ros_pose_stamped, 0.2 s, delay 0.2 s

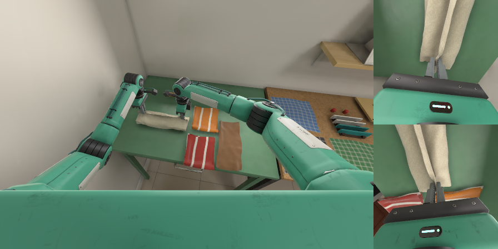R 641 24 845, -6 2 -100, 98 -19 -6, 4. L 683 261 844, -7 1 -100, -98 18 7, 7. Base. Head 0 55. Camera 129 1 1504, 57 0 -82, 0 -100 0
right_pose: {position: {x: 0.6412, y: 0.0243, z: 0.8447}, orientation: {x: -0.770, y: -0.637, z: 0.019, w: 0.026}}
right_gripper: {position: 0.0041}
left_pose: {position: {x: 0.6835, y: 0.2607, z: 0.8444}, orientation: {x: 0.639, y: -0.768, z: -0.027, w: 0.024}}
left_gripper: {position: 0.0075}
base: {forward: 0.0000, left: 0.0000, turn_left: 0.000}
head: {pan: 0.000, tilt: 0.961}

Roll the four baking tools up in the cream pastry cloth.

right_pose: {position: {x: 0.6449, y: 0.0236, z: 0.8443}, orientation: {x: -0.770, y: -0.637, z: 0.023, w: 0.029}}
right_gripper: {position: 0.0048}
left_pose: {position: {x: 0.6871, y: 0.2602, z: 0.8439}, orientation: {x: 0.639, y: -0.768, z: -0.030, w: 0.029}}
left_gripper: {position: 0.0059}
base: {forward: -0.0002, left: 0.0000, turn_left: 0.000}
